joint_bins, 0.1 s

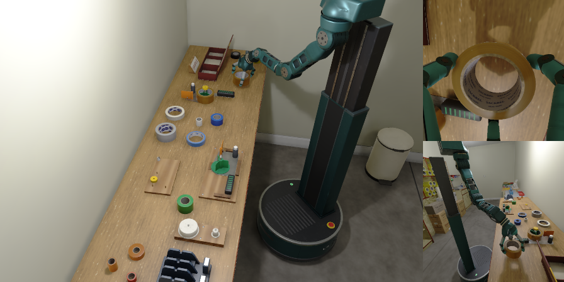R joints 89 32 59 24 -40 143, 118 -594 73, 1 -26 -96, -41 88 -25, 105, tips 0 -63 153, 51 30 153, -52 30 153. Torso joints 811. Base. Camera 1255 1050 1290, -37 -66 -66, -87 49 1

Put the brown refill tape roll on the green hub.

124 116 157 127 114 130 155 128 128 128 128 128 128 128 128 128 128 128 128 128
